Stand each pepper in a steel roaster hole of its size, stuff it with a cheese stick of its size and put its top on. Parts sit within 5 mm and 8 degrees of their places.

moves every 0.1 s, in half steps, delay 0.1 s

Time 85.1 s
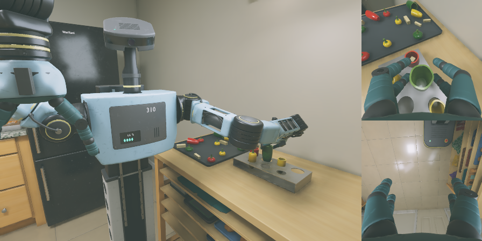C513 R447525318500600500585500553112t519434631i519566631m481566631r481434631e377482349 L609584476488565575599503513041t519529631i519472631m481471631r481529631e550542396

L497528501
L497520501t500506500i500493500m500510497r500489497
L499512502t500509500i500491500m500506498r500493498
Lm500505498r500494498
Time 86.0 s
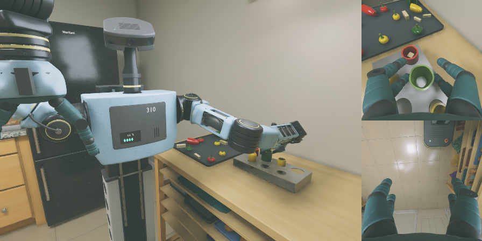C513 R447525318500600500585500553112t519434631i519566631m481566631r481434631e377482349 L609590476488565575599503513058t519537631i519463631m481469630r481531630e550545396

Lm500499500r500502500
Lm500498500r500502500
Lm500497500r500503500
Lm500496500r500504500
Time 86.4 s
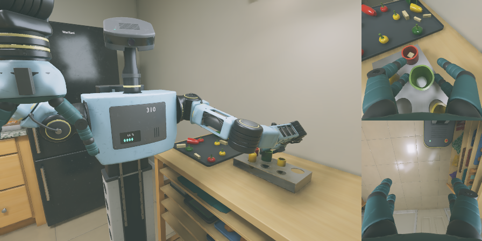C513 R447525318500600500585500553112t519434631i519566631m481566631r481434631e377482349 L609590476488565575599503513058t519537631i519463631m481467631r481533630e550545396

Lr500504500
Lm500497500
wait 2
L497488501
L497478501
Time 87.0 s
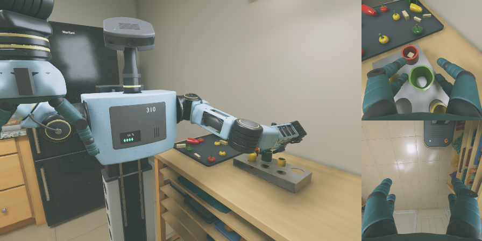C513 R447525318500600500585500553112t519434631i519566631m481566631r481434631e377482349 L609590476488565575599503513058t519537631i519463631m481463631r481537630e550545396

L495470507
L492470518t500494500i500506500m500506500r500494500
L484476541500498500500t500488500i500512500m500512500r500488500
L476484564500494500500t500488500i500512500m500512500
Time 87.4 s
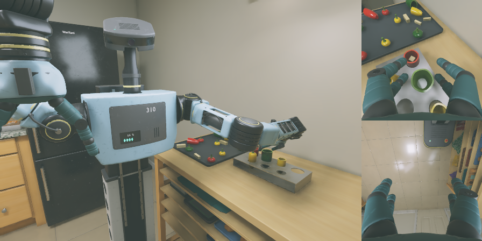C513 R447525318500600500585500553112t519434631i519566631m481566631r481434631e377482349 L608585478488565575599503513053t519535631i519465631m481465631r481535630e550543396

L465496588502488501500t500499500i500502500m500502500r500498500
L459504606502482501500t500496499i500507499m500507499r500493499
L453510617504476501500t500499500i500502500m500501500r500499500
L454512622504474501500t500494499i500507499m500507499r500494499
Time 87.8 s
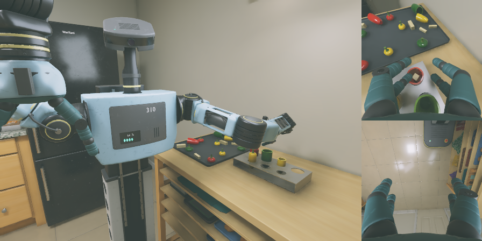C513 R447525318500600500585500553112t519434631i519566631m481566631r481434631e377482349 L603585493482565574598503521037t519527631i519474631m481474631r481526630e555543400

L452514621504472501500t500497501i500502501m500502501r500498501
L452514621504474499500t500498500i500504500m500504500r500497500
L452514621506474500500i500500501m500500501r500500501
L452514621506474500500i500499500
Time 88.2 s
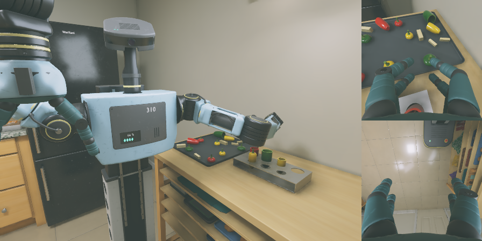C513 R447525319500600500585500553112t519434631i519566631m481566631r481434631e377482349 L594587513470563572593503536029t519523631i519478631m481477631r481523630e564545412

L452514621508474501500
L452514621508474501500i500499500
L452514621510476501500
L453514617510478501500
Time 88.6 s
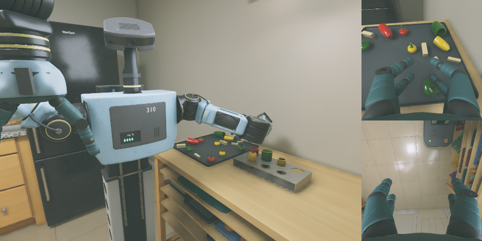C513 R447525319500600500585500553112t519434631i519566631m481566631r481434631e377482349 L586590534458560568586502551030t519523631i519477631m481477631r481523631e571549428

L457512606508484501500
L465510589506490500500
L473506567
L482504545503498499500
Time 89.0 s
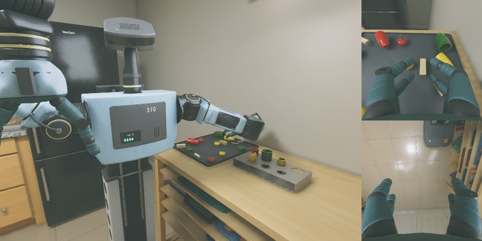C513 R447525319500600500585500553112t519434631i519566631m481566631r481434631e377482348 L579592552451556567580501559030t519523631i519477631m481477631r481523631e574552445

L490502524
L494500511
hold
hold
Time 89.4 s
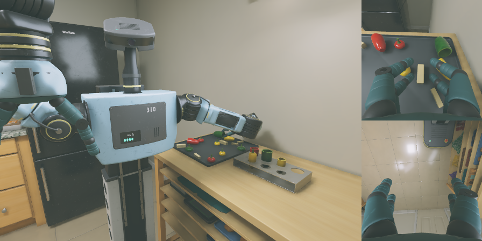C513 R447525319500600500585500553112t519434631i519566631m481566631r481434631e377482348 L577593556450556567580500560030t519523631i519477631m481477631r481523631e574552450

hold
hold
hold
L496500499
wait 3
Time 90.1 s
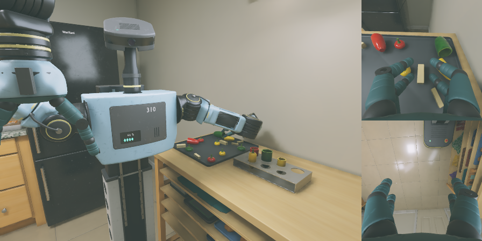C513 R447525319500600500585500553112t519434631i519566631m481566631r481434631e377482348 L577593556451556567580500560030t519523631i519477631m481477631r481523631e574552450

L497508501
L496520501
L494536500500502500500
L492548499498504499500
L492552497
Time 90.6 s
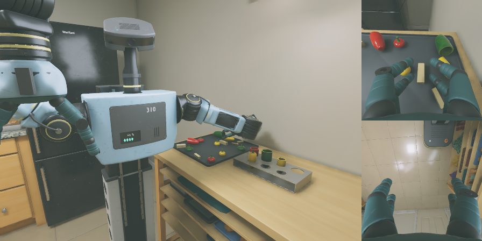C513 R447525319500600500585500553112t519434631i519566631m481566631r481434631e377482348 L577596556451555567580500560030t519523631i519477631m481477631r481523631e573553450

L494546500
L496534501500500500500
L497524501
hold
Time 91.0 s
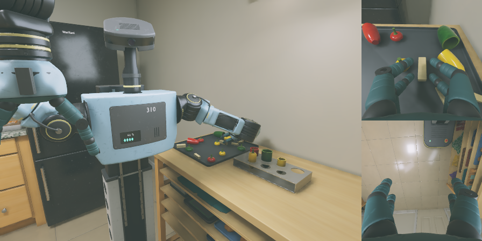C513 R447525319500600500585500553112t519434631i519566631m481566631r481434631e377482348 L576604556451556567581500558030t519523631i519477631m481477631r481523631e572556451

hold
hold
Lt500496501i500505500m500506500r500495500
hold
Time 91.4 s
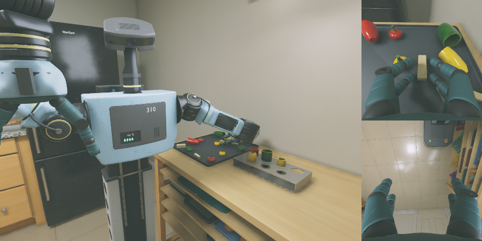C513 R447525319500600500585500553112t519434631i519566631m481566631r481434631e378482348 L576606556451556567581500558030t519523631i519477631m481477631r481523631e572557451

L497500501t500496500i500505500m500506500r500495500
Lt500495500i500505500m500505500r500495500
Lt500497499i500503499m500504499r500497499
Lt500495499i500506498m500507498r500494498
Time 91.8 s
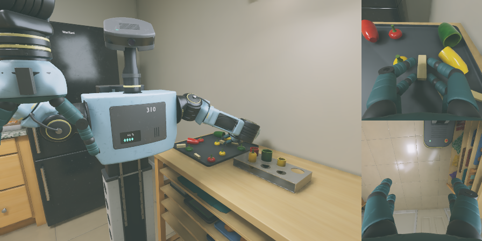C513 R447525319500600500585500553112t519434631i519566631m481566631r481434631e377482348 L576606556451556567581500558018t519517631i519483631m481483631r481518631e572557451

Li500505498
Lt500496499i500506499m500507498r500493498
hold
hold
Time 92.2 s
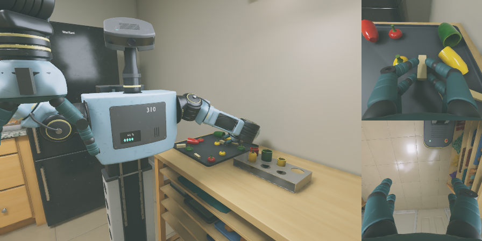C513 R447525319500600500585500553112t519434631i519566631m481566631r481434631e377482348 L576606556451556567581500558009t519513630i519488629m481484631r481517631e572557452

Lt500502501i500496502m500501500r500498501
hold
L498496499r500497500
L497486501r500496499
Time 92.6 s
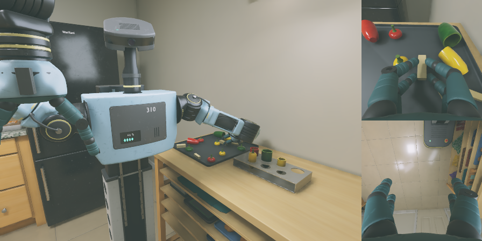C513 R447525319500600500585500553112t519434631i519566631m481566631r481434631e377482348 L576606556451556567581500558011t519514631i519486631m481484632r481518632e572557451

L498474499i500499500
L501458490498500499500m500503499r500495499
L507444475495500496500
L516438446487500489500r500495499
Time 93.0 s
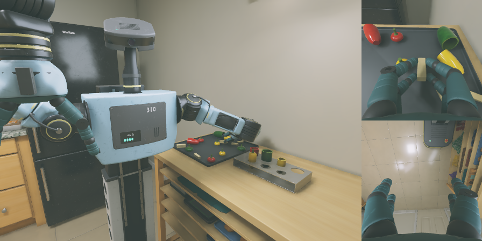C513 R447525319500600500585500553112t519434631i519566631m481566631r481434631e377482348 L577601555452556567581500558013t519515631i519485631m481483632r481517632e572556450

L527436423477500481500m500504499
L534440402463498472500r500495498e515418438
L538444390451498464500m500505498e511402443
L540450385444498459500r500494498e507398456
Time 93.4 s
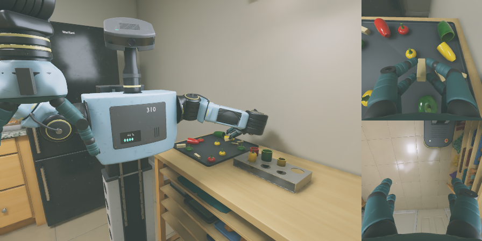C513 R447525318500600500585500553112t519434631i519566631m481566631r481434631e378482348 L582591541459571557581499558013t519515631i519485631m481483632r481516632e575545441

L541456383443498457500m500506498
L543458382443498457500
L544460380443498457500m500506498
L544462380442498459500m500507498r500494498
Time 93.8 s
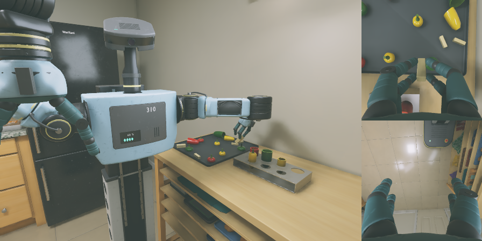C513 R447525319500600500585500553112t519434631i519566631m481566631r481434631e377481349 L590584520480593530580498559013t519515631i519485631m481483631r481516632e576528433

L544462380442498459500
L544464380442498459500
L545466382442498459500m500508498
L544470384447498463500r500493497
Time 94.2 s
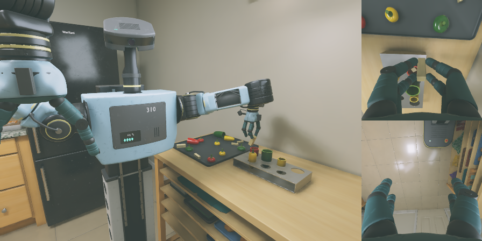C513 R447525319500600500585500553112t519434631i519566631m481566631r481434631e377481348 L598578499504600498579498561013t519515631i519485631m481483631r481516632e573513429

L543474388454498469500
L537482401465500477500m500508497
L531494418477500486500
L521506446m500509497
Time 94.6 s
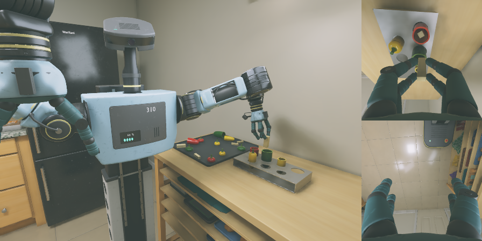C513 R447525319500600500585500553112t519434631i519566631m481566631r481434631e377481349 L606574480521594474579499562013t519515631i519485631m481484632r481516631e568504426

L510516470r500492497
hold
L499508497498500499500r500491497
Lm500509497
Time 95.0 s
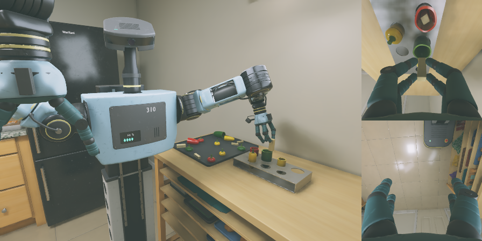C513 R447525318500600500585500553112t519434631i519566631m481566631r481434631e377482349 L609576474523593471579500562013t519515631i519485631m481484631r481516631e567503424

hold
hold
L497500501503500503500
L497502503507500505500r500490497
L496502505512500508500m500510496
